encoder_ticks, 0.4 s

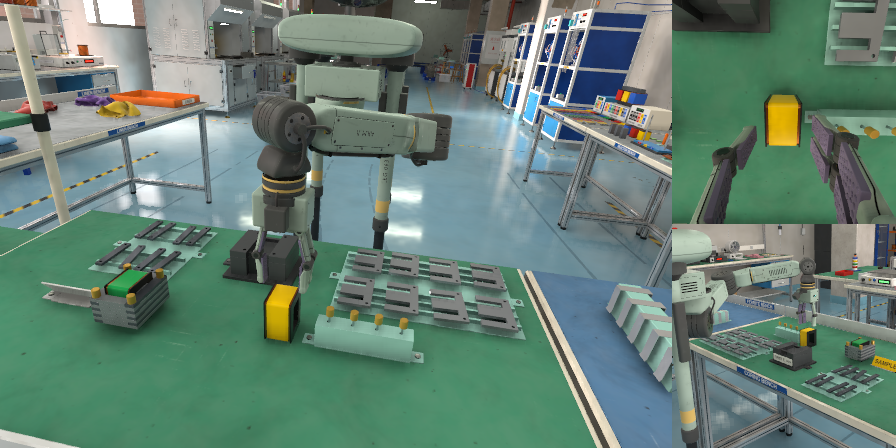R joints -45 101 82 85 80 99 138, 787 19 112, 0 0 -100, -2 100 0, 60. Torso joints 613. Base. Camera 1325 186 466, -90 -14 -42, -18 98 6
1531,3194,2985,3018,2955,3170,3617,60,613,0,0,2048

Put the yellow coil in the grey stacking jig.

1529,3183,2993,3026,2964,3159,3613,60,613,0,0,2048
